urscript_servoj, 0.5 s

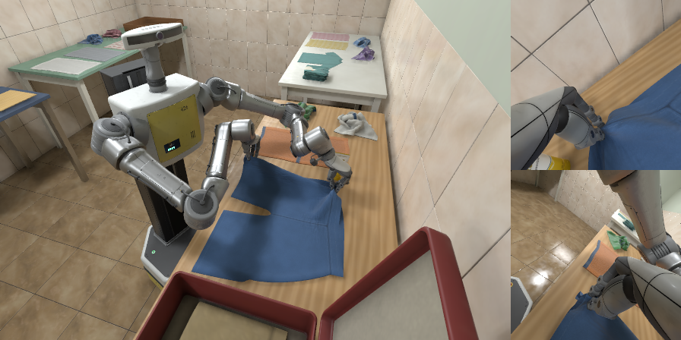R joints 70 8 -69 125 66 -71 13, 297 226 97, 0 0 -100, -36 93 0, 0, tips 17 41 135, 26 53 135, 8 54 136, -11 51 131. L joints 45 54 -44 111 34 -91 74, 684 306 74, -1 0 -100, -93 -37 1, 0, tips 17 -40 135, 25 -54 136, 3 -52 134, -11 -49 131. Torso joints 624. Base. Camera 935 -513 834, -49 59 -64, 77 63 0
servoj([1.2133, 0.1438, -1.2030, 2.1778, 1.1527, -1.2391, 0.2258]) # right
rq_move(255) # right
set_thumb([0.017, 0.041, 0.135]) # right
set_index([0.026, 0.053, 0.135]) # right
set_middle([0.008, 0.054, 0.136]) # right
set_ring([-0.011, 0.051, 0.131]) # right
servoj([0.7833, 0.9378, -0.7675, 1.9352, 0.6018, -1.5836, 1.2990]) # left
rq_move(255) # left
set_thumb([0.017, -0.040, 0.135]) # left
set_index([0.025, -0.054, 0.136]) # left
set_middle([0.003, -0.052, 0.134]) # left
set_ring([-0.011, -0.049, 0.131]) # left
set_torso([0.624])
set_base([0.000, 0.000, 0.0000])

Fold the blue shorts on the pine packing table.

servoj([1.2663, 0.2835, -1.0586, 2.2923, 1.3271, -1.2859, 0.2210]) # right
set_thumb([0.023, 0.086, 0.110]) # right
set_index([0.018, 0.029, 0.122]) # right
set_middle([0.005, 0.040, 0.128]) # right
set_ring([-0.011, 0.051, 0.132]) # right
servoj([0.8927, 0.8709, -0.7705, 1.9075, 0.6370, -1.6809, 1.3059]) # left
set_thumb([0.023, -0.084, 0.111]) # left
set_index([0.019, -0.029, 0.123]) # left
set_middle([0.006, -0.041, 0.128]) # left
set_ring([-0.011, -0.051, 0.132]) # left
